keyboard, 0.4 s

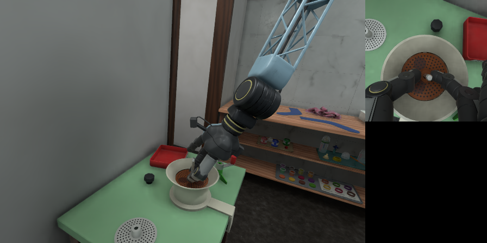R 54 328 486, -47 87 13, 17 -6 98, 14, tips 0 -21 175, 30 108 170, 0 17 177, -30 106 171. Base. Camera 1216, 2 33 94, 100 -6 0

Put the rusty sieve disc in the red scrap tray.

> r38 x14 index 0 -5 3 ring 0 -4 2
